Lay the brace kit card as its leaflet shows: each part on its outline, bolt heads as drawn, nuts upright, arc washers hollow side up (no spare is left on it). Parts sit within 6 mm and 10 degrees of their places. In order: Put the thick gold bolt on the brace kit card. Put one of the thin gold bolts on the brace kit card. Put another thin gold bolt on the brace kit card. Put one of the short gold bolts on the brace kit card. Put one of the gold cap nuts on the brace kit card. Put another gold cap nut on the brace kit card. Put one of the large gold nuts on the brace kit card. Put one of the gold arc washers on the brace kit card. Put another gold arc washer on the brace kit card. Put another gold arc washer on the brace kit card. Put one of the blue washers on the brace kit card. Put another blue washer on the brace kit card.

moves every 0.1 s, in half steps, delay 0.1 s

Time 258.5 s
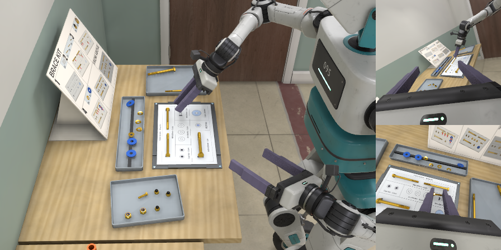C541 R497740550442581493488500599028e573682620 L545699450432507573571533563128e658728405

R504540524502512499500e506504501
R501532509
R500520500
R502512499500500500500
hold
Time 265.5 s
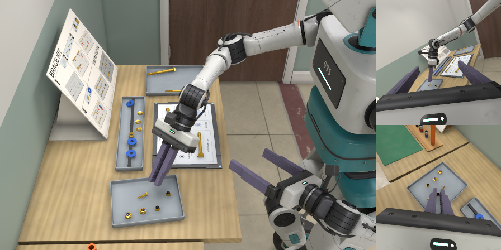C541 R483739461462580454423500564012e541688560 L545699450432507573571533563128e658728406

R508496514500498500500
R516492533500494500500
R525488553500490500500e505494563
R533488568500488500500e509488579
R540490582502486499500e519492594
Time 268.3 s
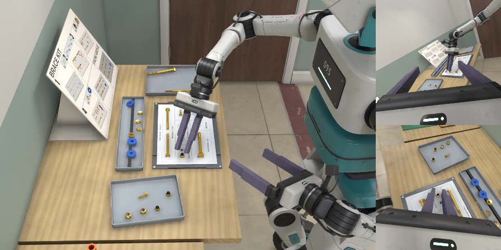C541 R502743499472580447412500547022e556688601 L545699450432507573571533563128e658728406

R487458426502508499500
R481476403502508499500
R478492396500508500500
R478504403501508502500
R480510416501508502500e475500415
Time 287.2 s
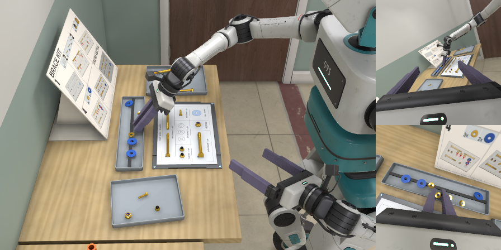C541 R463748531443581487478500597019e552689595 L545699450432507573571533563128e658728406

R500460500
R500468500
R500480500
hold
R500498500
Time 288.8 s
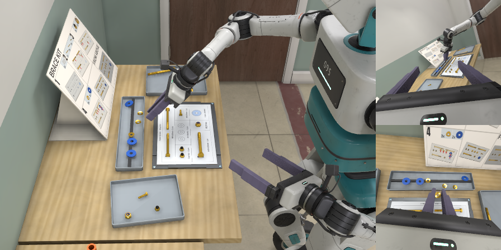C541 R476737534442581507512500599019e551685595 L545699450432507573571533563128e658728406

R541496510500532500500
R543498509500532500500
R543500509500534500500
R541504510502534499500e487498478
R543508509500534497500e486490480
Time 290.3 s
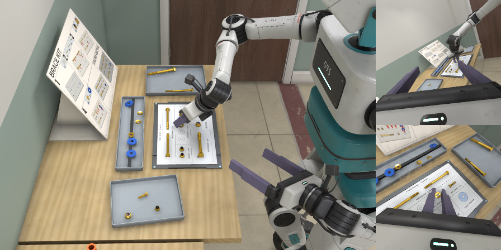C541 R499749539457581540568500574019e545684585 L545699450432507573571533563128e658728406

hold
hold
R500502500500500500510
hold
hold
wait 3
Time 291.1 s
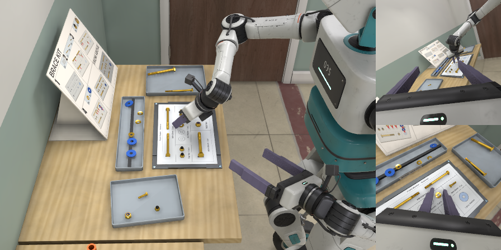C541 R499749539457581539568500574029e545683585 L545700450432507573571533563128e658728406

R503494500
R505480497e492476496
R500460493500496500500e490460500
R493446490500490500500e493460505
R478448496500482500500
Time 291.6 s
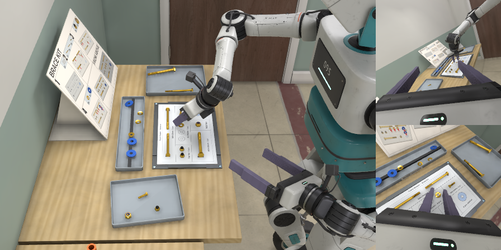C541 R500745538456581539567500575029e544679585 L545699450432507573571533563128e658728406

R461460500500472500500
R448474502500468500500
R445484505501468502500
R443490506501466502500
R443496506500466500500
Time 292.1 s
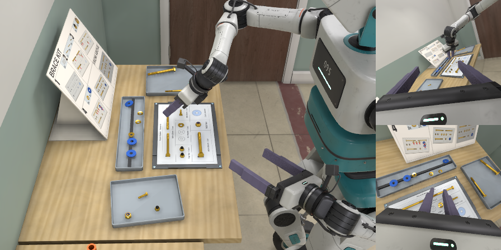C541 R489736539448581527546500589029e546672591 L545699450432507573571533563128e658727406

R443500506500466500500
R441502507500468500500
R444506507498470501500
R450510506498472501500
R460514506500478500500
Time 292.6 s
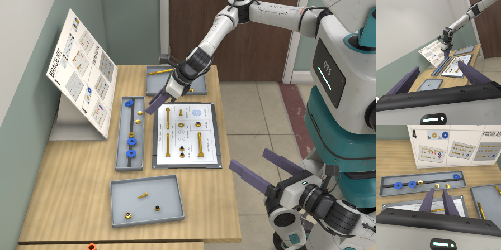C541 R473736540443581510517500598029e549671598 L545699450432507573571533563128e658727406

R469516505500484500500
R480514502498490501500
R490510500
hold
R499502498
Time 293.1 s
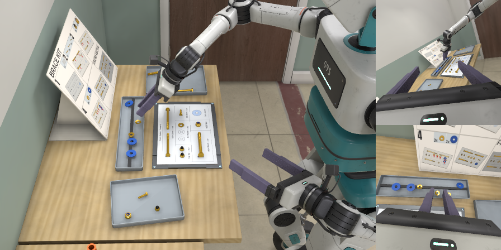C541 R466739541442581502504500600029e550672599 L545699450432507573571533563128e658727406

Re499494498
hold
hold
R493518500
R486536500
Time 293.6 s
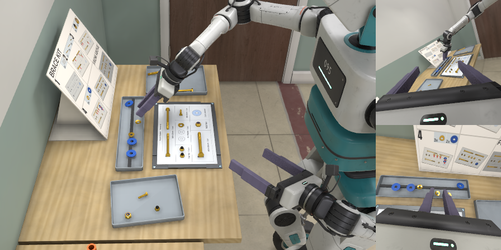C541 R465740541441581502504500600029e550671599 L545700450432507573571533563128e659727406

R486542500
R488538501
R491526501
R493516500
hold
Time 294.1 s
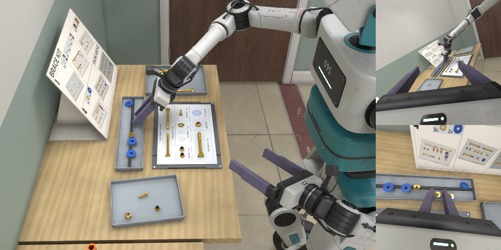C541 R462749542442581502504500600029e549676596 L545700450432507573571533563128e659727406

hold
hold
R501500502500498500471
hold
R500500500
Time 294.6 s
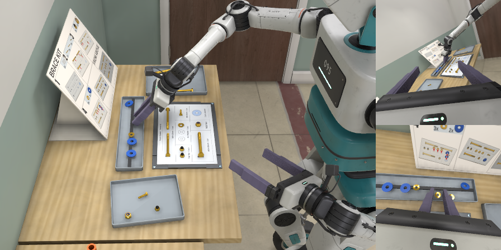C541 R462750542441581502503500600029e549676595 L545699450432507573571533563128e659727406

hold
hold
hold
R500496500
R500488500500502500500
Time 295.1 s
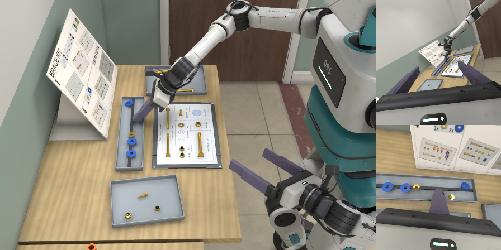C541 R462750542441581502503500600000e549676595 L545699450432507573571533563128e659727406

R500474500
R500462500
R500460500
R500468500
R500480500
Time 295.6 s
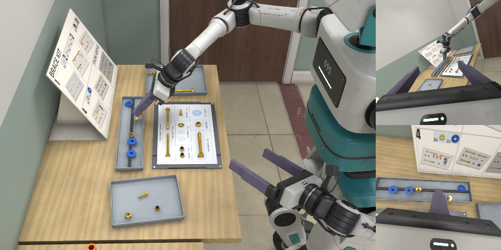C541 R462742541441581502504500600000e549673596 L545699450432507573571533563128e659727406

R500492500
hold
R500500500
hold
R501500502500498500527
R502500503500494500500
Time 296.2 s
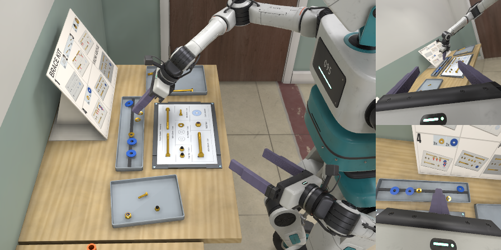C541 R462740541441581502504500600000e549672597 L545699450432507573571533563128e659727406

R506500505500488500500
R509498509500482500500e516492526
R510498510500478500500e519488531
R510496508500478500500
R509496509500480500500
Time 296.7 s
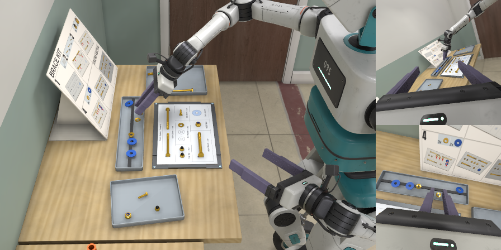C541 R464739543442581493489500599027e552671602 L545700450432507573571533563128e658727406

R506498505500484500500
R503500505500490500500
R501504502
hold
hold
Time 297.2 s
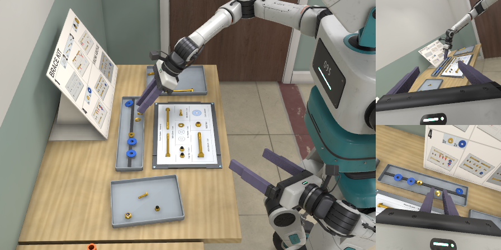C541 R465739545443581488479500598027e555670606 L545699450432507573571533563128e658728406

hold
R492522499500478500500
R485542496500460500500
R484546499500470500500
R487536495
R491526494
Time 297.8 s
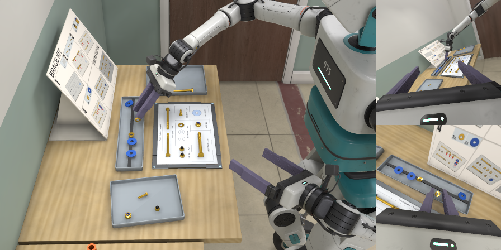C541 R462746544446581477461500592027e555673606 L545699450432507573571533563128e658728406

R495514496
R498506501
hold
hold
R500504500500500500473
R500506500
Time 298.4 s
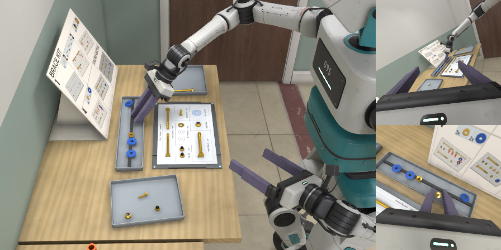C541 R461750543446581476460500592027e554675604 L545699450432507573571533563128e658728406

hold
R500504500
R500494500
R500482500
R500466500
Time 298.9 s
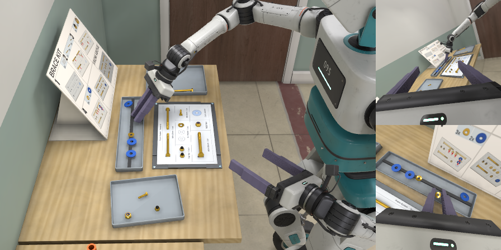C541 R461749543446581477460500592020e554675604 L545700450432507573571533563128e658728406

R500458500
R500464500
R500472500
R500486500
hold
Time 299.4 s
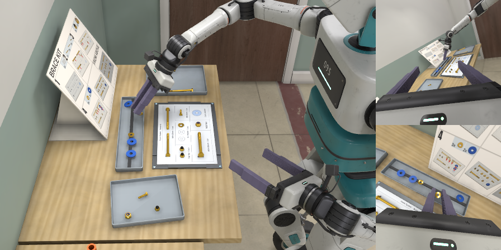C541 R461740543446581476460500592020e555671606 L545699450432507573571533563128e658728406

hold
R507496495500494500500
R518494490500488500500
R529492482500482500500e508490511
R537492476500474500500
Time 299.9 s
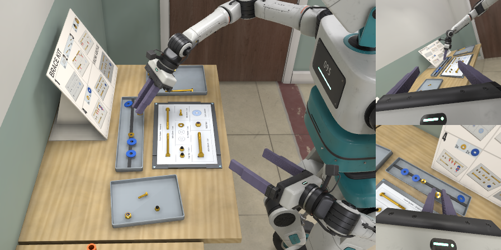C541 R464739542447581473455500589020e556671607 L545699450432507573571533563128e658728406

R547492472500468500500
R553492471500464500500
R555492467502464499500
R556494465500464497500
R556496465499462498500
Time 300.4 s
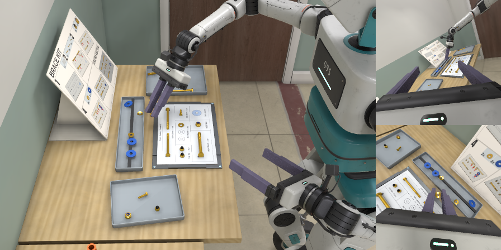C541 R477737533458581459429499571020e560669611 L545699450432507573571533563128e658728406

R556498468499462498500
R555502467500462500500
R555506467500464500500
R555512467500464500500
R551520469499464498500
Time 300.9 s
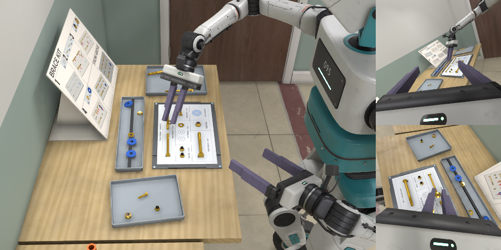C541 R492737524475581447409499542020e561671613 L545699450432507573571533563128e658728406

R544534472499470498500
R532544480500478500500
R518544490500488500500
R506536498e497506495
R502522499e498502497
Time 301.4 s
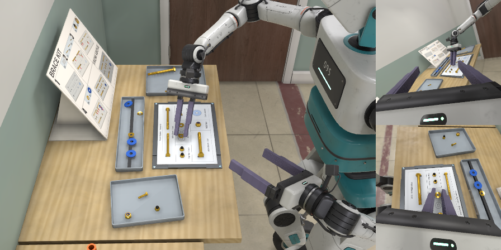C541 R501747519487581443402500522020e560676611 L545699450432507573571533563128e658728406

R500510500
R498504501
R498502501
hold
hold
R500502500503500500510
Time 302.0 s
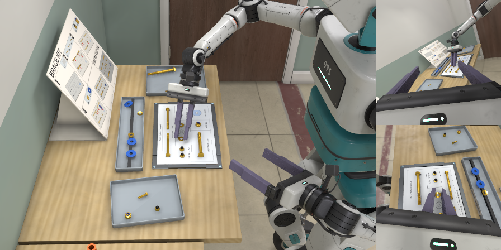C541 R501749519487581442403500522020e560676610 L545700450432507573571533563128e658727406

hold
R500502500500500500500
hold
hold
hold
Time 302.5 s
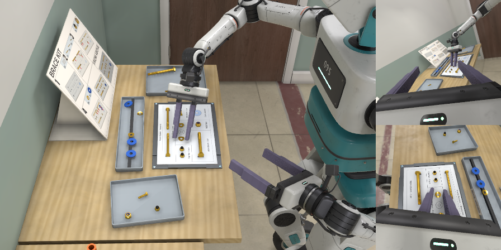C541 R501749519487581443403500522030e560676610 L545699450432507573571533563128e658727406

R500492503
R500476507
R492458513
R478444518500504500500
R449442518500510500500
R418454516500514500500
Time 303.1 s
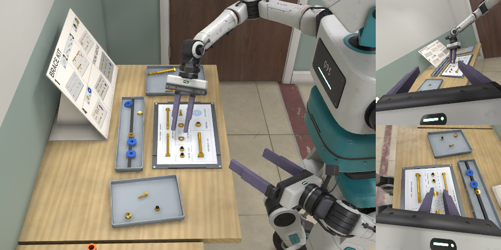C541 R499741522486581443403500524030e561673612 L545699450432507573571533563128e658727406

R399472512500516500500
R391484508500518500500
R397496506500518500500
R407504504500516500500
R428512502501512502500
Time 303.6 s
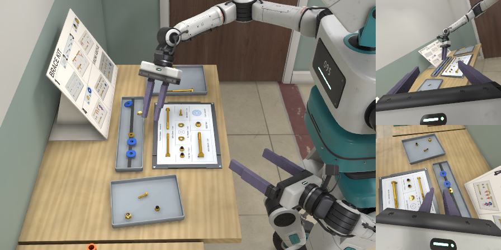C541 R473734525478581445407501538030e551672601 L545699450432507573570533563128e658727406

R450518498501508502500
R469518497501506502500
R484512499
R494506499
hold
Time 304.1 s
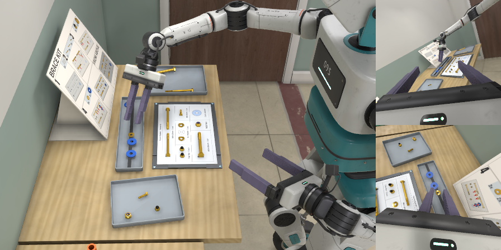C541 R461737525475581447410501544030e546674591 L545700450432507573571533563128e658727406

hold
hold
hold
R497518492
R494538485
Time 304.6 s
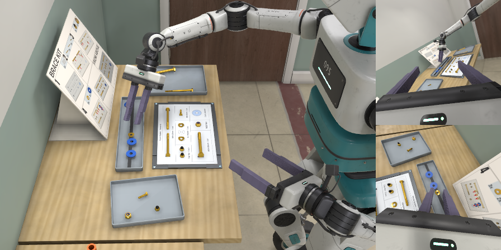C541 R460738525474581447410500544030e546674591 L545699450432507573571533563128e658727406

R495544482
R492538486
R496526491
R497514495
R499506498
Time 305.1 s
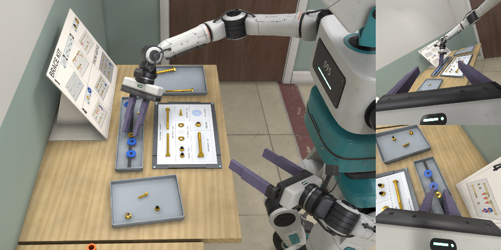C541 R459747521474581447410500544030e544679586 L545699450432507573571533563128e658727406

hold
hold
hold
R500500500498500501470
hold
hold
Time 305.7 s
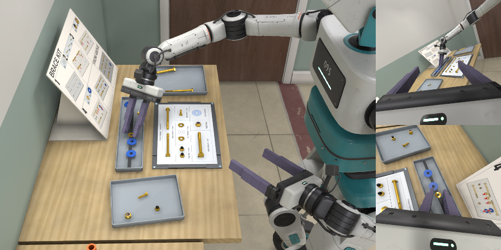C541 R459748521474581447410500544030e544680586 L545699450432507573571533563128e658727406

hold
hold
hold
R500496500
R500488500502500499500
R500476500e498478504
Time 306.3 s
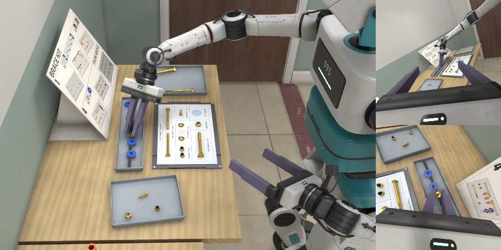C541 R459748521474581447410500544019e544680586 L545699450432507573571533563128e658727406

R500464500
R498460501
R500466500
R500478500
R500490500
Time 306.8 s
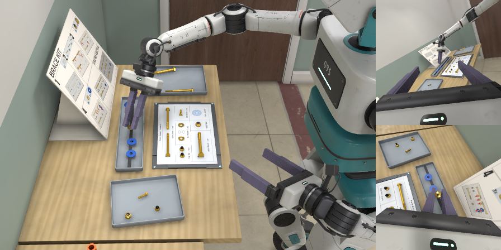C541 R459739521474581448410500544019e544674587 L545699450432507573571533563128e658728406

hold
hold
R514498502
R528494505
R546490510
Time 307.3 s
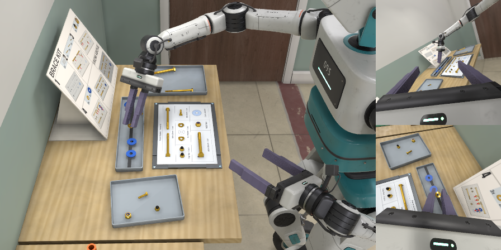C541 R460738521474581447410500544019e544674589 L545700450432507573571533563128e658728406

R561490511500502500500
R575492513
R585494514
R591500515499500498500
R591506515
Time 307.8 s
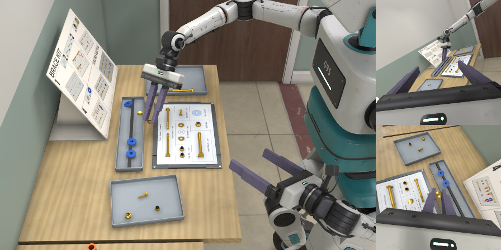C541 R478735524473581448411499545019e554670605 L545699450432507573571533563128e658728406

R586520515499500498500
R578532514
R557544509499500498500e529506524
R532550504e510506508
R513542501
